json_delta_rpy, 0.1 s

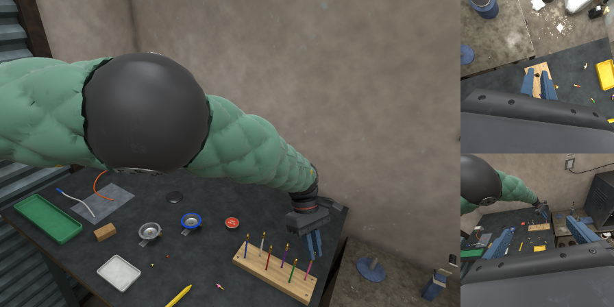R 636 -121 560, 53 78 -34, 84 -55 5, 110. L 950 259 140, 20 -46 -86, -92 -40 0, 15. Camera 648 -154 727, 12 83 -54, 99 -11 6

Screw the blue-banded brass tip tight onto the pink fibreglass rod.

{"right": {"position": {"x": -0.3, "y": -0.5, "z": 0.1}}, "left": {"position": {"x": -0.6, "y": -0.1, "z": 0.6}, "rotation": {"roll": -0.1, "pitch": 0.0, "yaw": 8.6}}}
